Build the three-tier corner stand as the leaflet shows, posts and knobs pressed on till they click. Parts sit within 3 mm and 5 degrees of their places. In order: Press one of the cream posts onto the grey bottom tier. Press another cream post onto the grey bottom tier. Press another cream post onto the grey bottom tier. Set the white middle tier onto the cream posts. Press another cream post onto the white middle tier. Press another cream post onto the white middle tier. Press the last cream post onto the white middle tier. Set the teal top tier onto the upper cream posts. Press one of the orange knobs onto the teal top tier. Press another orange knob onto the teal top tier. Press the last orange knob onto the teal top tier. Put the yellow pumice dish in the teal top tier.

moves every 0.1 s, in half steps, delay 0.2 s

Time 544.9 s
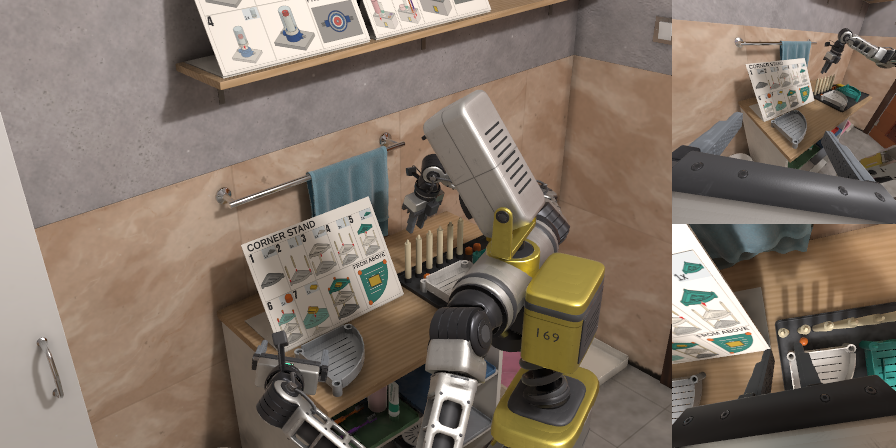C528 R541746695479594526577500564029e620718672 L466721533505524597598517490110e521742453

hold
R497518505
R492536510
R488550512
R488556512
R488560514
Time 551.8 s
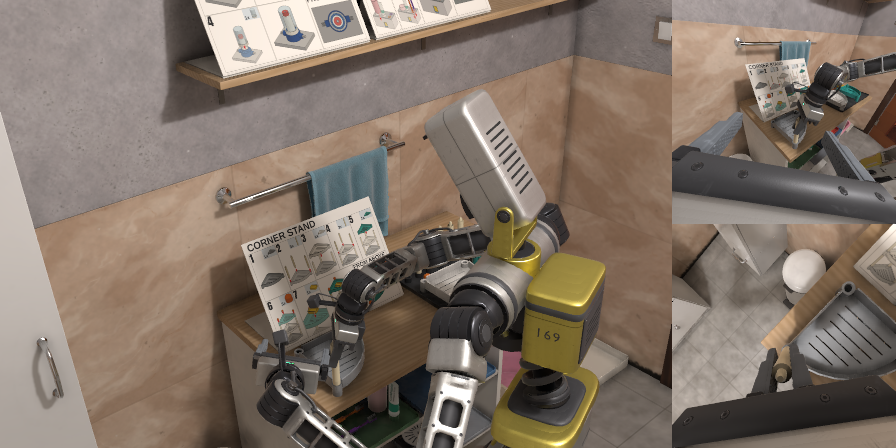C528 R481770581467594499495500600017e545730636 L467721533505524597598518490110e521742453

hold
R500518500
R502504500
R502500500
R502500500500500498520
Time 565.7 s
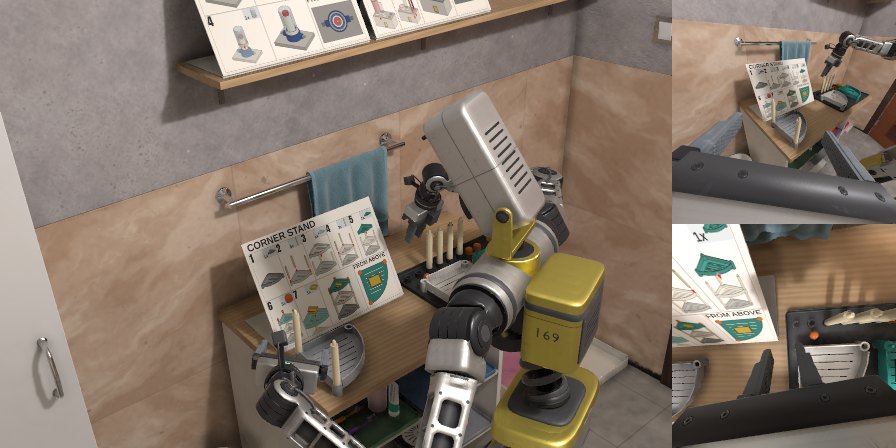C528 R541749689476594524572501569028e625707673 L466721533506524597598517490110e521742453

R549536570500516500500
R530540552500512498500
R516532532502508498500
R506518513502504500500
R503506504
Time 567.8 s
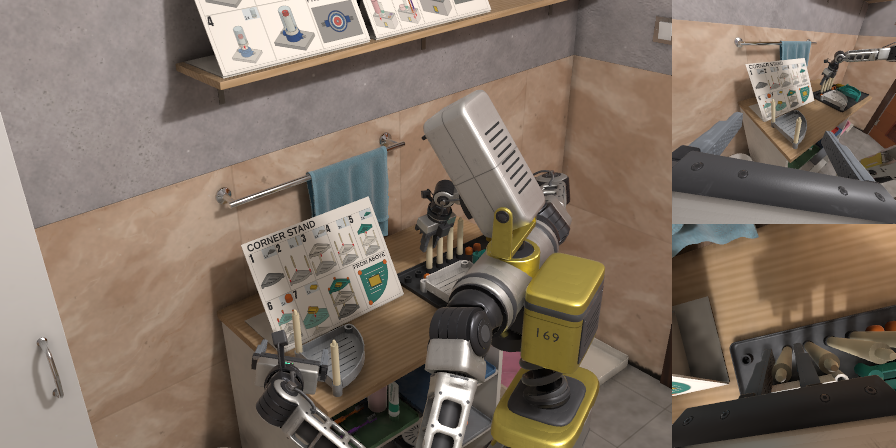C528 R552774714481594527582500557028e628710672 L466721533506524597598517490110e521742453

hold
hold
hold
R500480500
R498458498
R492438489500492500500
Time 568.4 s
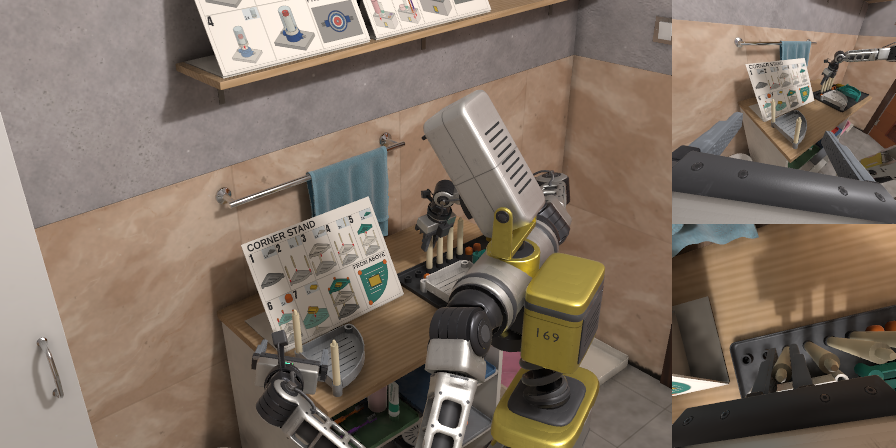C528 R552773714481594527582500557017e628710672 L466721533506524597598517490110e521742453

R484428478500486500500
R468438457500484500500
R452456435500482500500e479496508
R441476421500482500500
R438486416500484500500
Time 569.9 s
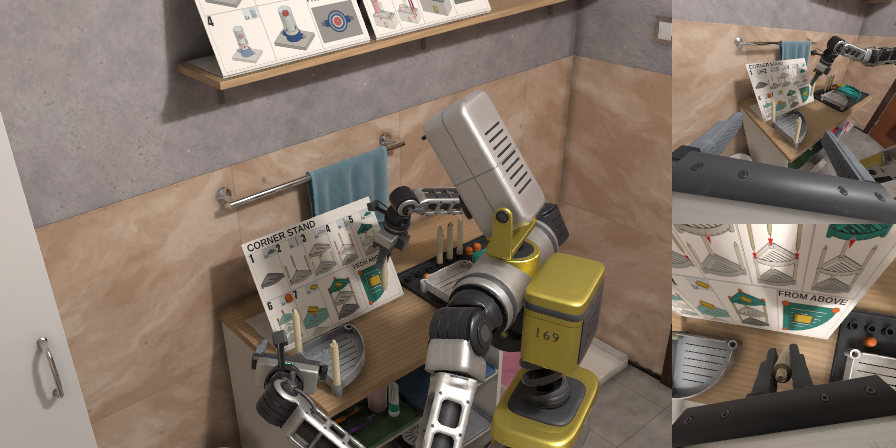C528 R513756661472594518552499585017e598718674 L466721533505524597598517490110e521742453

R441516419500484502500
R446514426500484502500
R460510444500488500500
R473508464500492500500
R487504482
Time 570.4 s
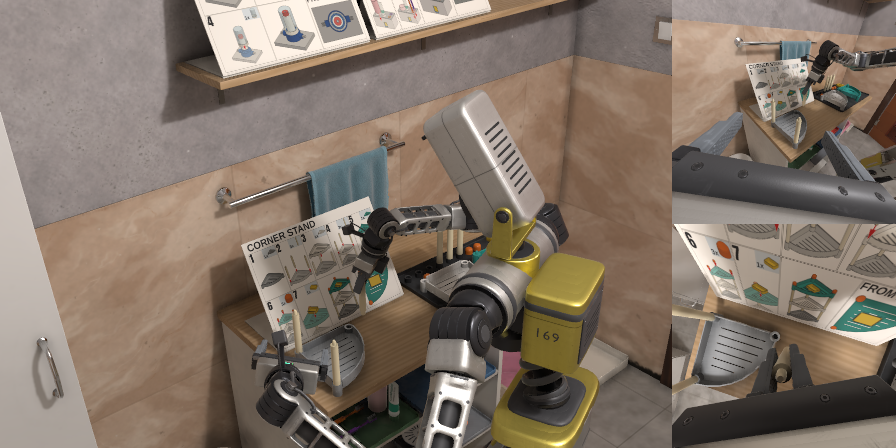C528 R498760639470594513539500592017e578723668 L466721533505524597598517490110e521742453

hold
hold
hold
R491502504
R479506508
R473510509
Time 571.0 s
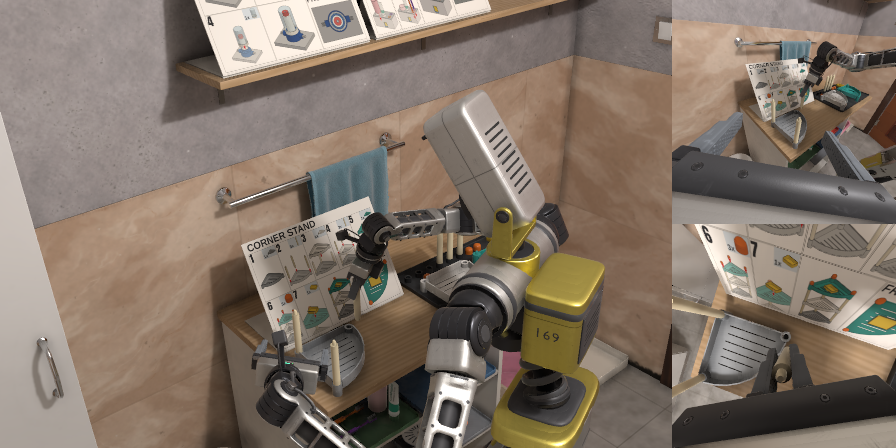C528 R496760636469594513537500593017e573724665 L466721533506524597598517490110e521742453

R475512509
R483514507
R489518504
R494520503
R500520500
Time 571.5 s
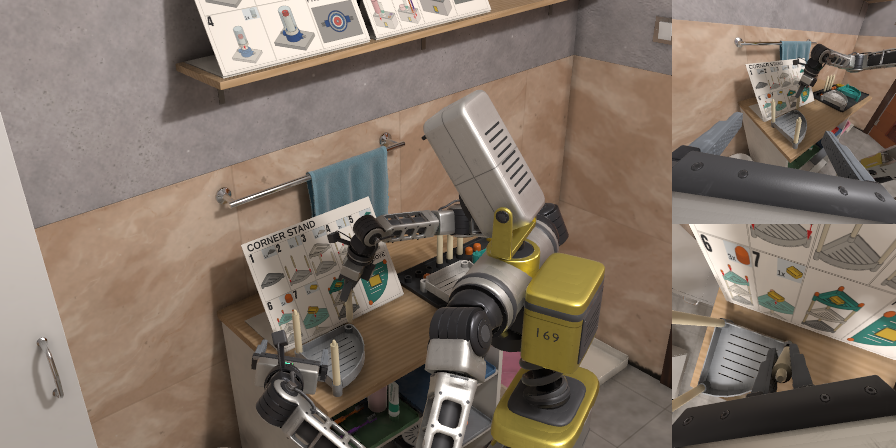C528 R490763638469594512537500593017e570725663 L466721533506524597598517490110e521742453

R502522500
R500524500
R500524502
R498526500
R498526500
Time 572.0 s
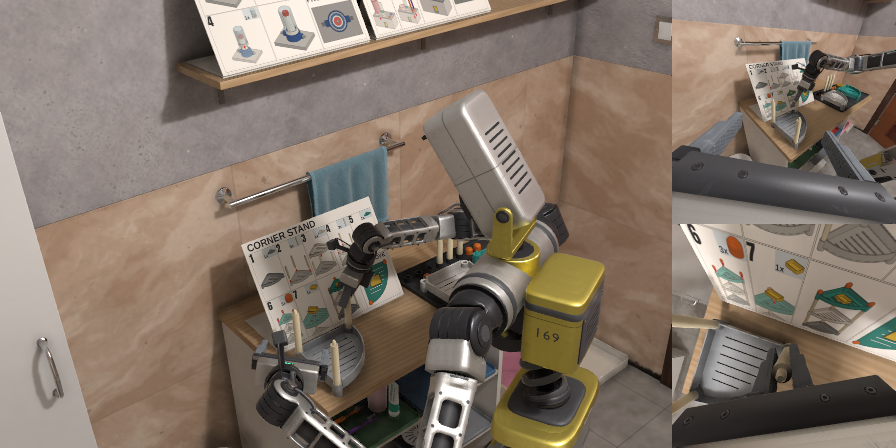C528 R489769638469594513537500593017e570727663 L466721533506524597598517490110e521742453

R498532500
R498534500
hold
hold
R500518500
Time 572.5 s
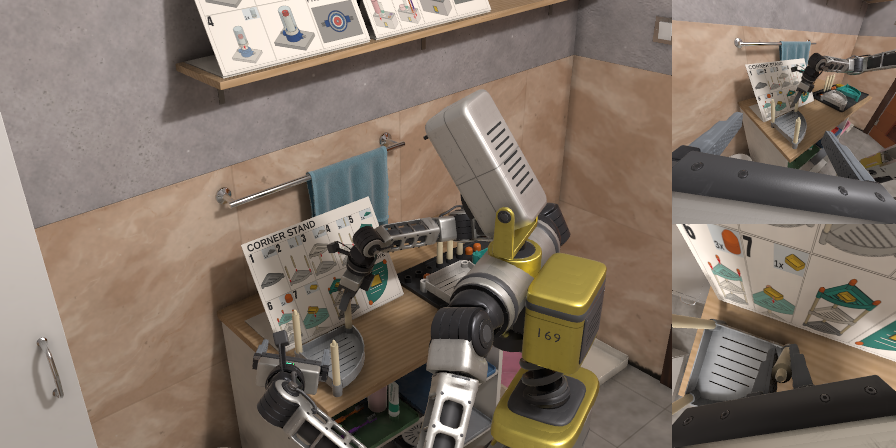C528 R489770638469594513537500593017e571728662 L467721533505524597598518490110e521742453

R502504500
R502500498
R502500498500500498520
hold
hold
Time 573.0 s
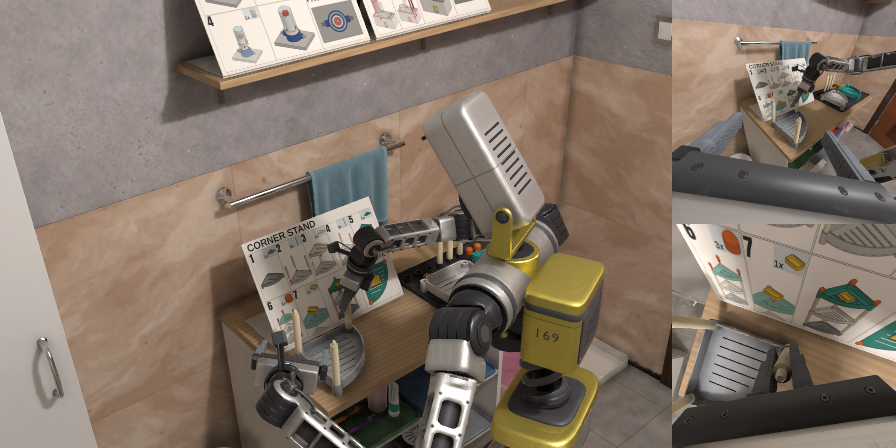C528 R489770638468594513537500593017e571728663 L466722533506524597598517490110e521742453

hold
R502496500
R511488496500504500500
R529476491500508500500
R551462489500514498500
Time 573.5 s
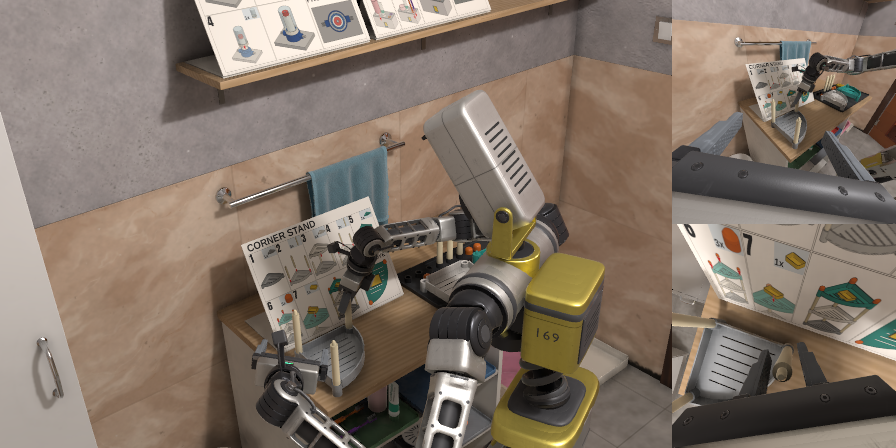C528 R490770638469594513537500593037e571728662 L466721533506524597598517490110e521742453

R572454491498518498497e533482523
R587460507498520498500
R594474524500520498500
R595490540500520498500
R594498548497520496497
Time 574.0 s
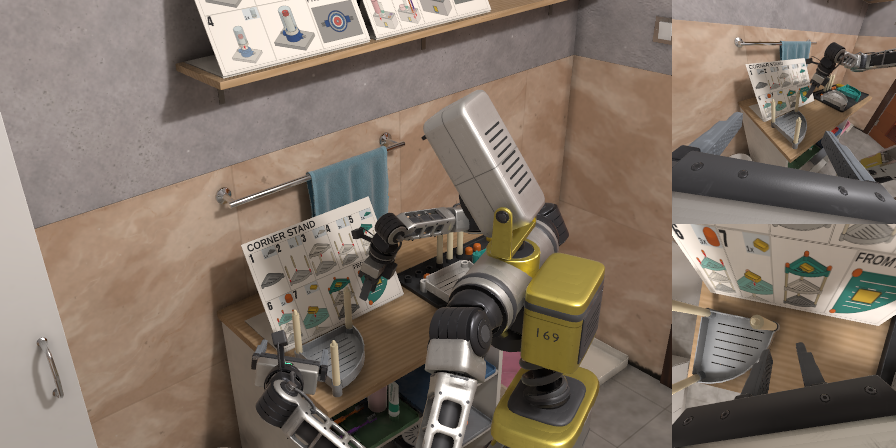C528 R504761637471594516549500587034e579725668 L466721533506524597598517490110e521742453

R593502552497520496500
R593504552500520498500
R593504552500520498500
R592504550498518498496
R589506553498520498500
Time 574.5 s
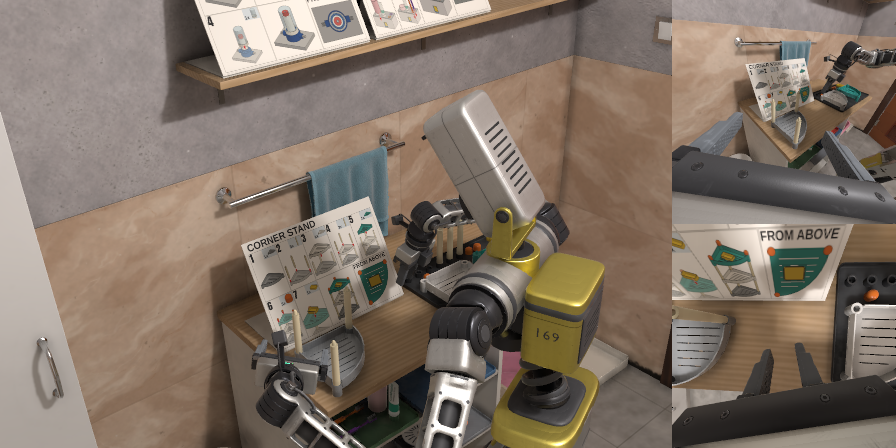C528 R532760651476595520566500576031e604720674 L466721533506524597598517490110e521742453

R587514554500520498500
R576530549500520498500
R561544544500518498500
R541544535500514498500
R522532522500508498500
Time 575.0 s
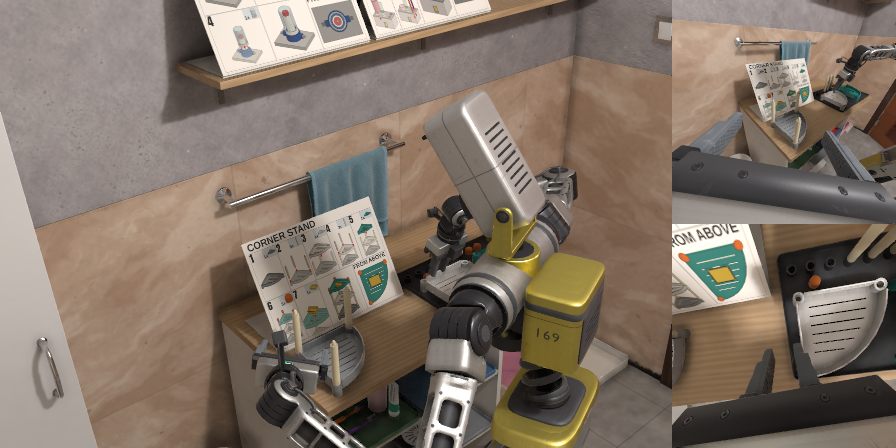C528 R553763663481595523577501564027e632707671 L466721533506524597598517490110e521742453

R508518511
hold
hold
hold
R498512502
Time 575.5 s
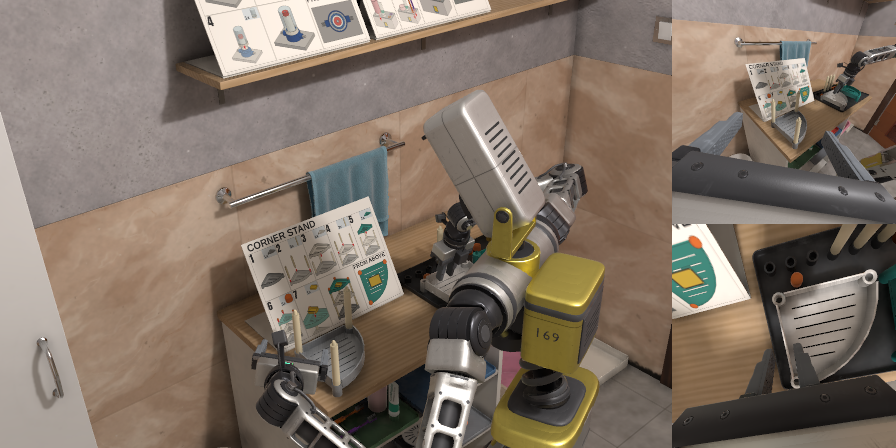C528 R558770669483596523581500558027e637704669 L466721533506524597598517490110e521742453

R495526507
R494540509
R492546512
R492550512
R492548512
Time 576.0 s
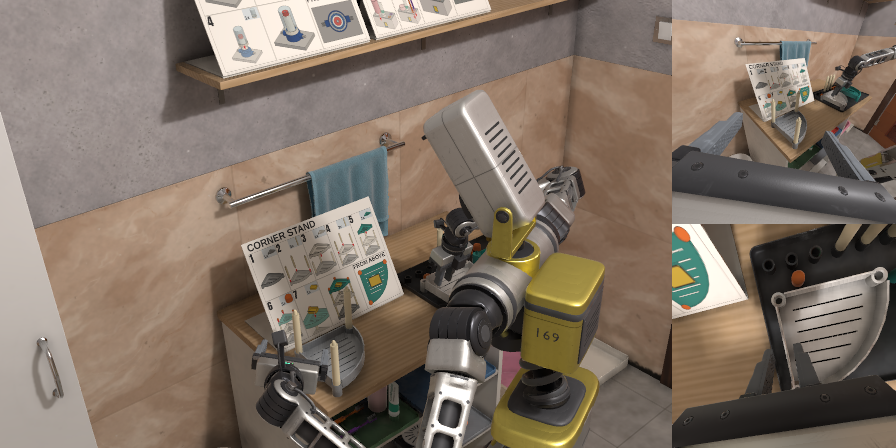C528 R557777670483596523581500558027e636706669 L466721533506524597598517490110e521742453

R496538509
R497526507
R498514502
hold
hold
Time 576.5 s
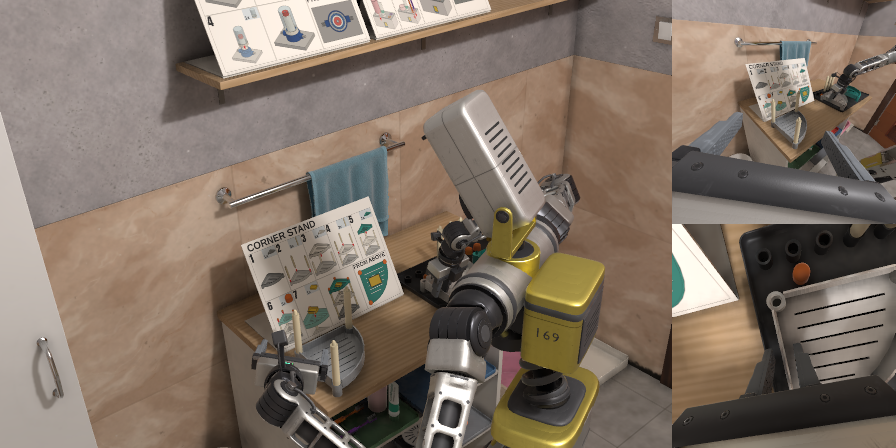C528 R556787673484596523581500558027e633711670 L466721533506524597598517490110e521742453

R500500500500500500473
hold
hold
hold
hold
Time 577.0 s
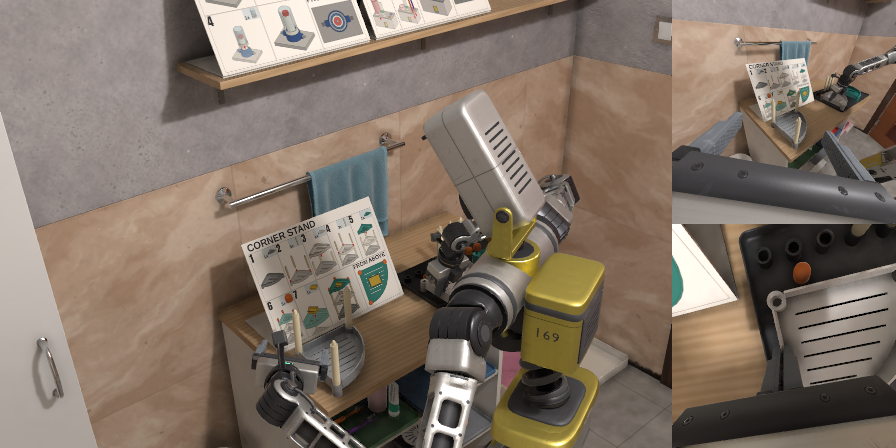C528 R556787673483596523581500558002e633711670 L466721533506524597598517490110e521742453

hold
R500480500
R498456500
R493428497
R488412488
R471408475
R454414461e452516517
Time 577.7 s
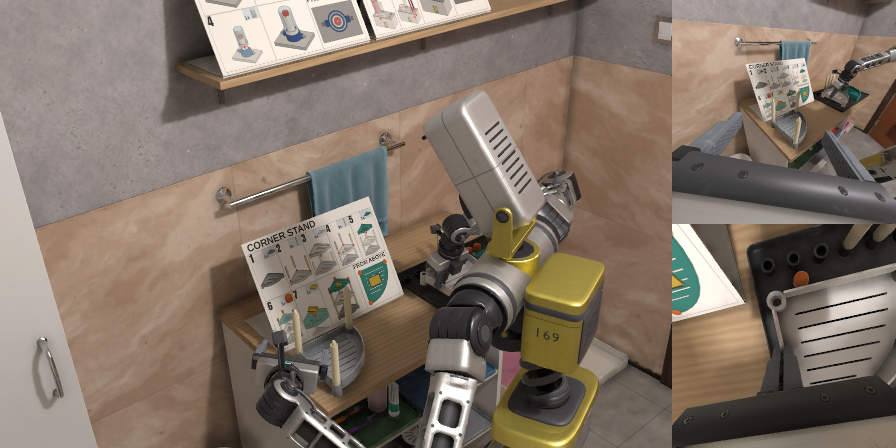C528 R555779672483596523581500558002e634709670 L466721533506524597598517490110e521742453

R438430450e423530522
R429446442
R426458436500498500500
R423460435
R423462433e374508498
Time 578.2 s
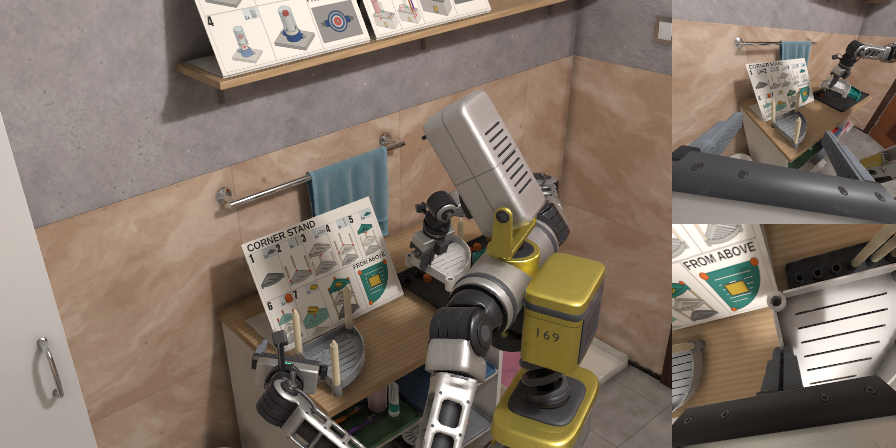C528 R542758661483596523581500558002e619713674 L466721533505524597598517490110e521742453

R421462433e377480496
R421462435e384454490
R423462433e391440483
R423464433500498500500e400430477
R421468433e405424466
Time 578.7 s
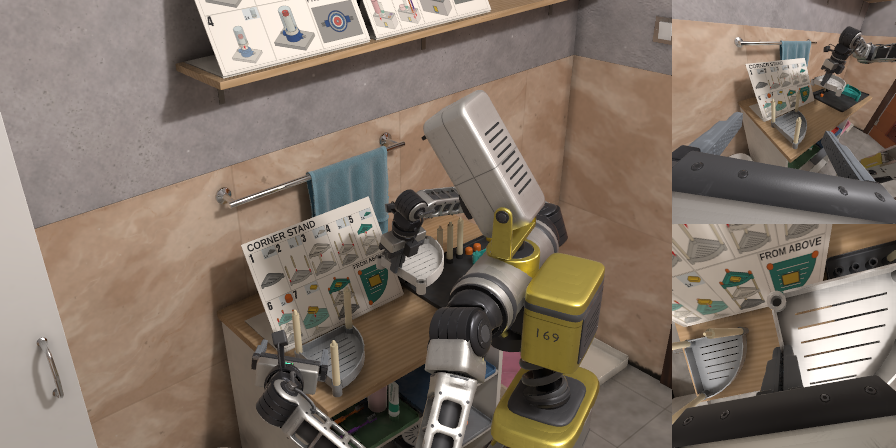C528 R521748643483596523581500559002e586713673 L466721533505524597598517490110e521742453

R419474433e407440456
R419480431e411466445 Le502494500
R418492429e416488438
R418500429e421494431
R421506433
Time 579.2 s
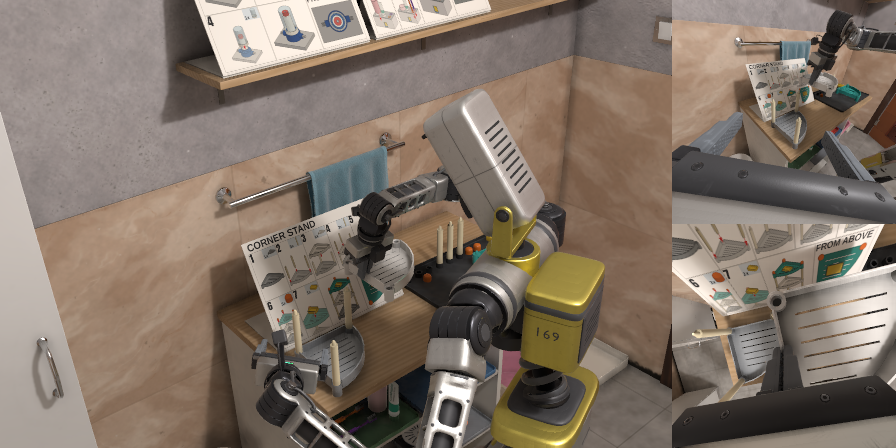C528 R500740625484596523581499559002e560697663 L466721533505524597598518490110e521742453

R428512440500498502500
R445512453
R464512470
R483506487
R495502497
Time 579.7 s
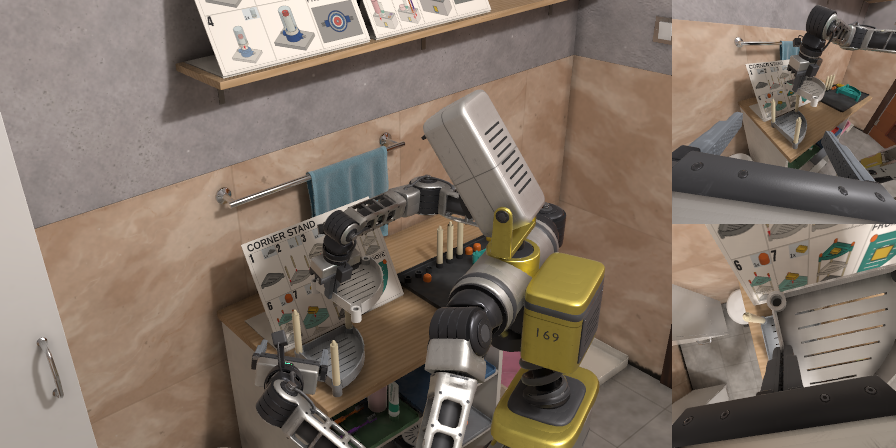C528 R481742608483596523580500560002e543696645 L466721533505524597598517490110e521742453

hold
hold
R481500487
R463502474
R458506469502500500500
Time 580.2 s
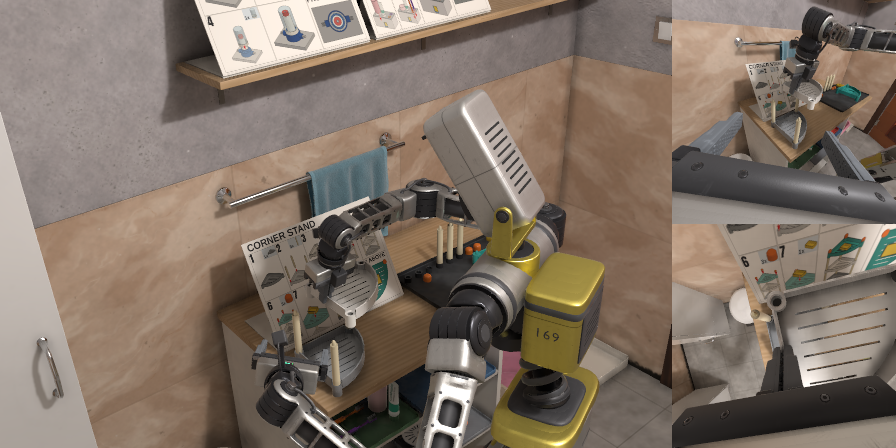C528 R479743606482596523580500560002e541697643 L466721533506524597598517490110e521742453

R461508475
R472510483
R484512489
R493514495
R498516498
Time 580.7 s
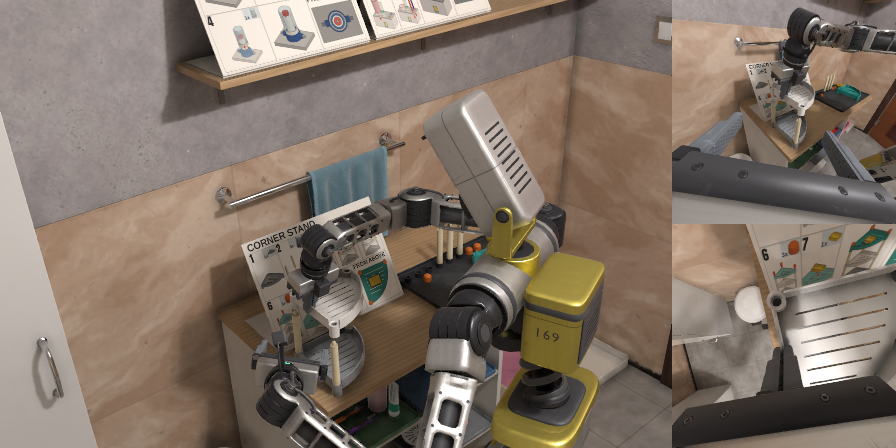C528 R469745600483596523580500560002e535697632 L466721533505524597598517490110e521742453

R500520500
R500520500
R500520500
R500518500
R500512500
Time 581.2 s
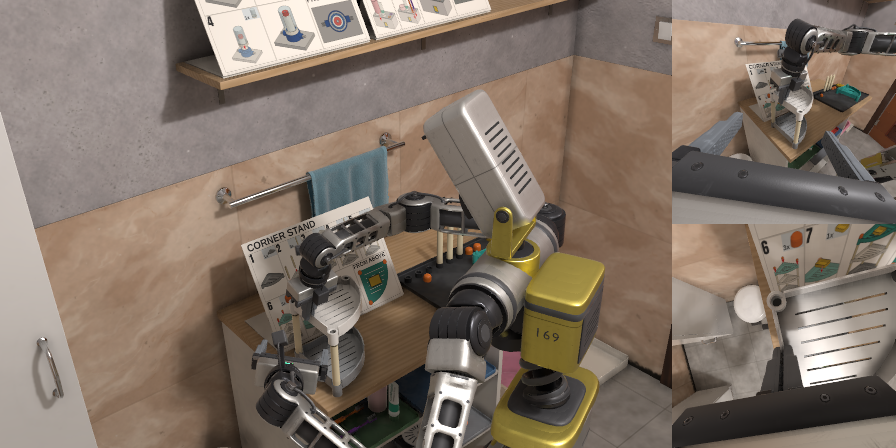C528 R468750599483596523580500560002e535700630 L466721533506524597598517490110e521742453

hold
hold
R500500500
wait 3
R500502500500500500526
R500504500
R500506500
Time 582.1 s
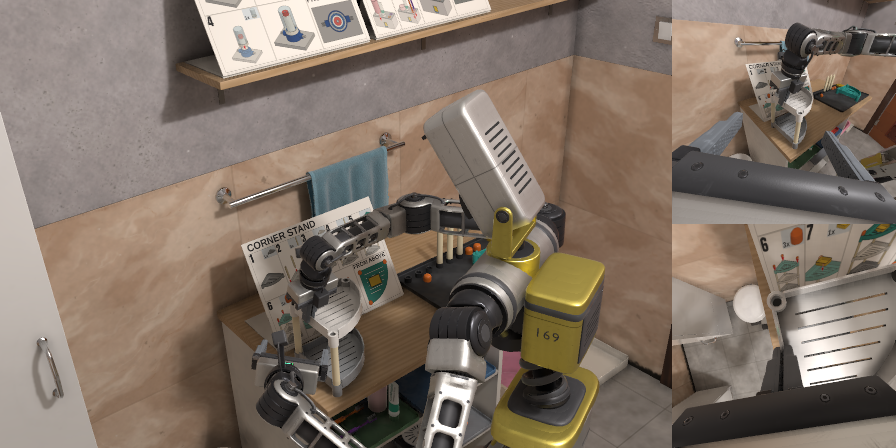C528 R468751599483596523580500560002e535700630 L466721533506524597598517490110e521742453

hold
R502494498
R505476493
R511454494
R525438502
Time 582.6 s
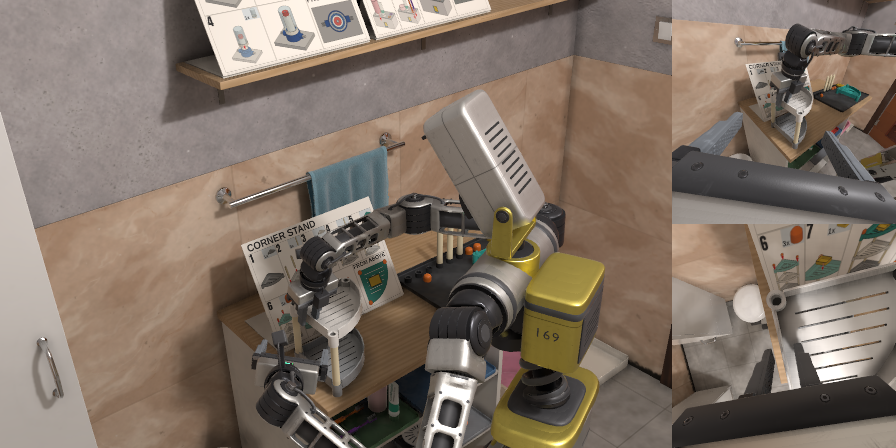C528 R468752599483596523580500560028e535701630 L466721533506524597598517490110e521742453

R540438521
R555458547502502500500
R563478568
R567490579
R568496583
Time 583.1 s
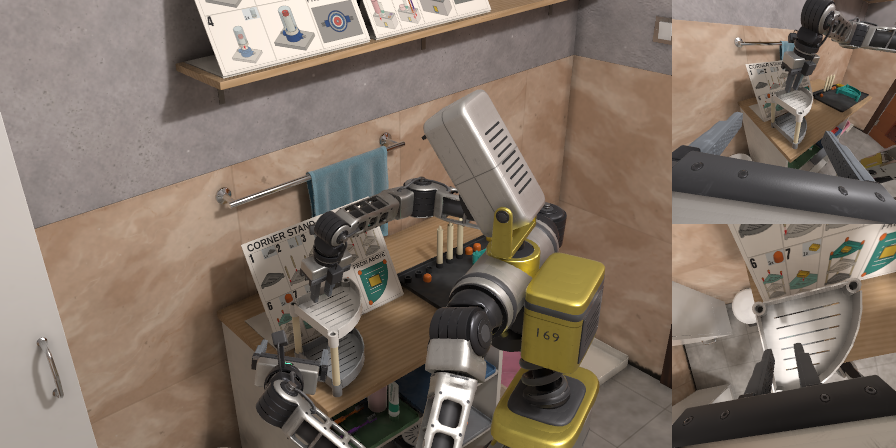C528 R478738605482595524580500559028e539694639 L466721533506524597598517490110e521742453

R570500583
R569500581500500500500
R567500581
R568500583502502500500
R568502583
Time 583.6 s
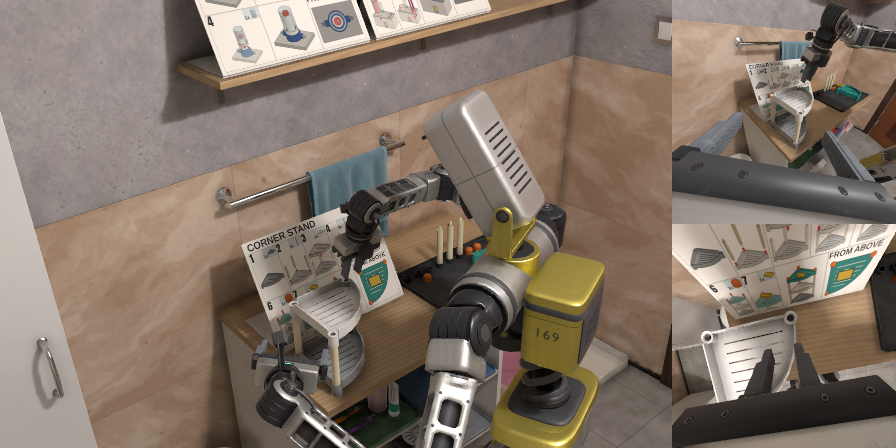C528 R497737627482595524581500559028e557695660 L466721533506524597598517490110e521742453

R568504583
R567504581
R567506581
R567508581
R568510583502502500500
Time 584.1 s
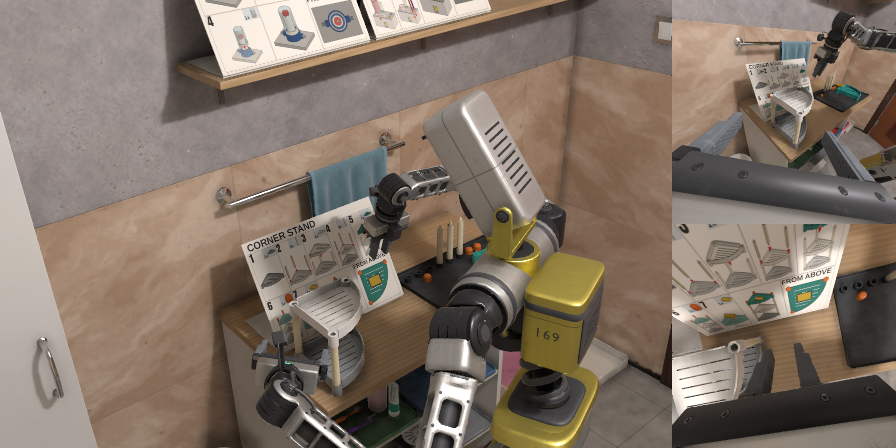C528 R513737647482595525581500559028e582697674 L466721533506524597598517490110e521742453

R567510581
R567510581
R567512581500500502500
R567514581
R567516581
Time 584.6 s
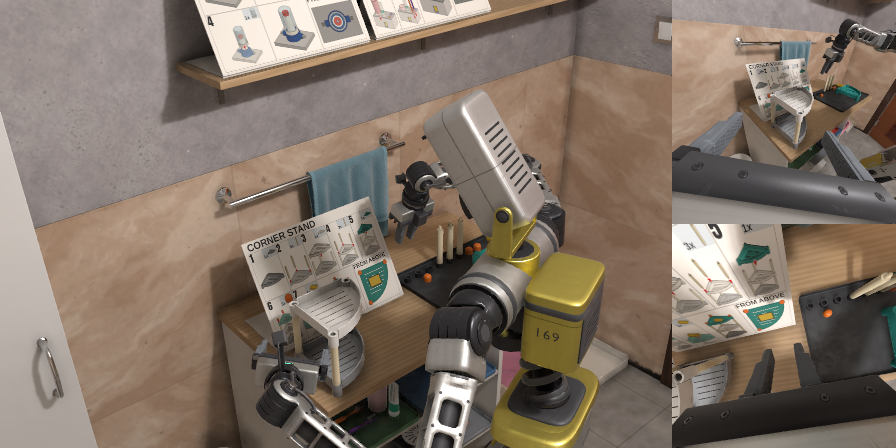C528 R531740669482595526581500558028e609699677 L466721533506524597598517490110e521742453

R565516582502502500500
R567516581
R567518581
R563522582
R557530579
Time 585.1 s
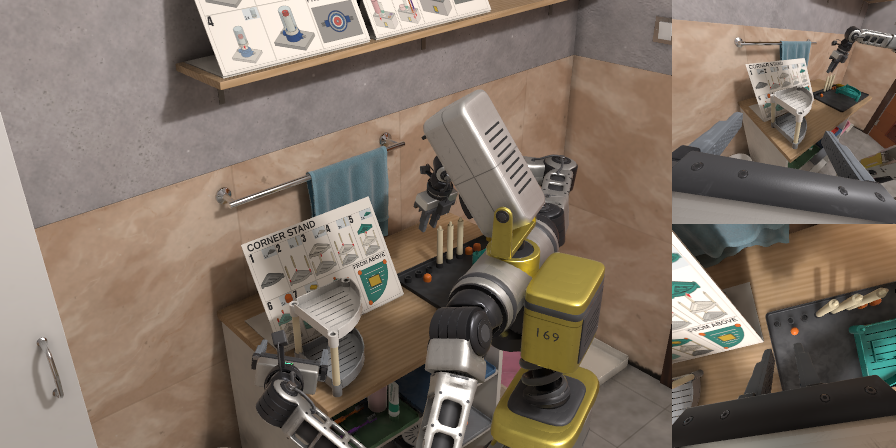C528 R551745694481595527582500557028e631699672 L466721533506524597598517490110e521742453

R546542573502500502500
R534548563
R520542545
R509528527
hold
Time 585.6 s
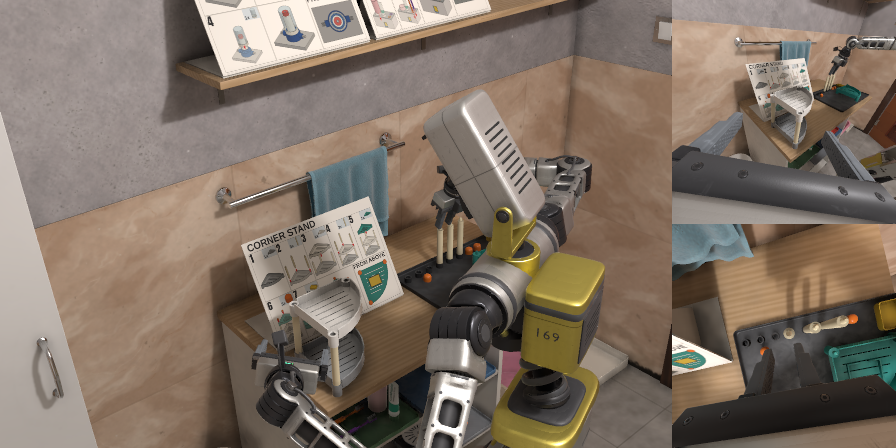C528 R564755713481594527582500557028e640699668 L466721533506524597598517490110e521742453

R500502502
hold
hold
R498506500500508500500
R496514503500512500500
R493528507500512500500
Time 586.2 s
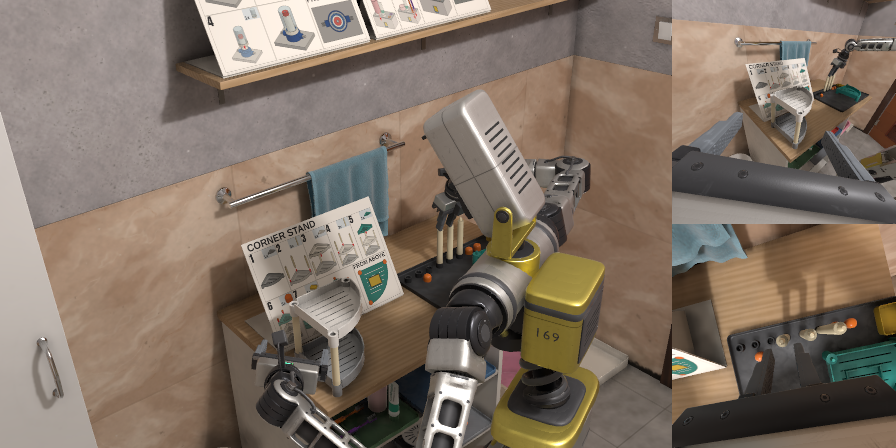C528 R564757715481594528582500557028e639699668 L466721533506524597598517490110e521742453

R490540512500510500500
R489552516
R491556518
R493548516
R494534511
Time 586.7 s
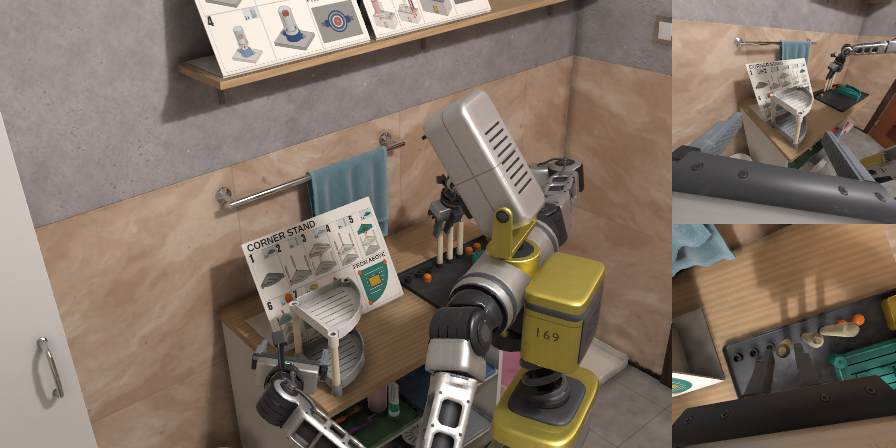C528 R562766718483594529587500550028e635701670 L466721533506524597598517490110e521742453

R497518507e491498506
hold
R498498500
R500500498500500500472
hold
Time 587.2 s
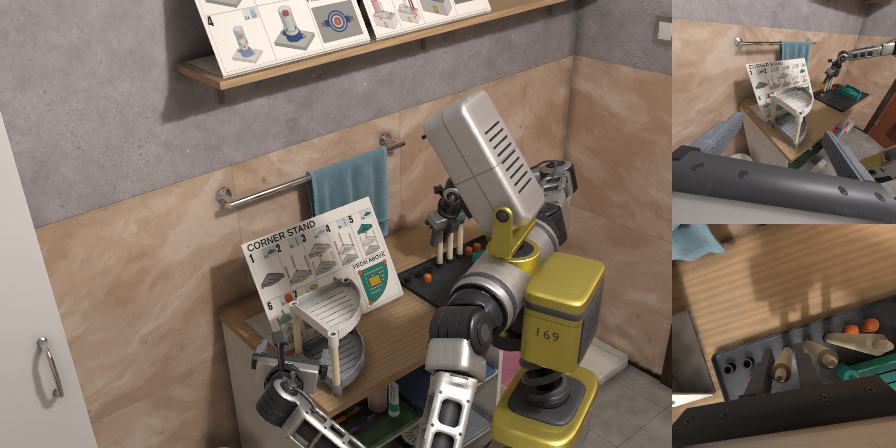C528 R561773720483594529587500550028e632702671 L466721533506524597598517490110e521742453

hold
hold
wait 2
R500482500
R500460500500498500500
R497434494500492500500
